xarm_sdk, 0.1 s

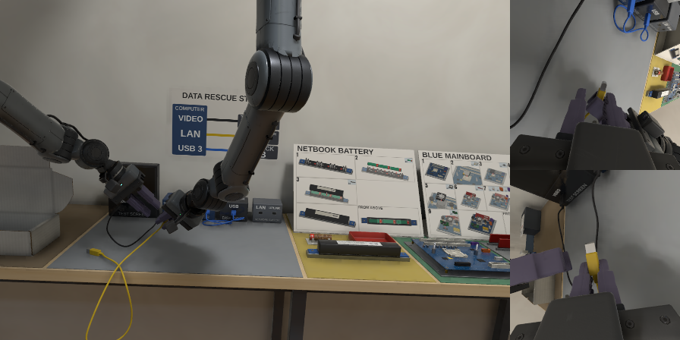R 284 -7 69, 55 64 -54, 16 -71 -69, 13. L 300 32 101, 26 -65 -72, -4 -75 66, 26. Base. Camera -668 -209 411, 98 -4 -19, -3 -100 5
right.set_servo_cartesian([283.8, -6.9, 69.0, -128.0, -29.5, -19.8])
right.set_gripper_position(115)
left.set_servo_cartesian([300.3, 32.3, 101.4, 137.3, -12.9, 8.6])
left.set_gripper_position(233)
base.move(0.0, 0.0, 0.0)

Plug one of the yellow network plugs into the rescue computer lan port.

right.set_servo_cartesian([284.9, -7.8, 69.0, -128.0, -29.5, -19.8])
right.set_gripper_position(2)
left.set_servo_cartesian([300.2, 33.2, 101.5, 137.8, -12.9, 9.0])
base.move(0.1, 0.0, 0.0)
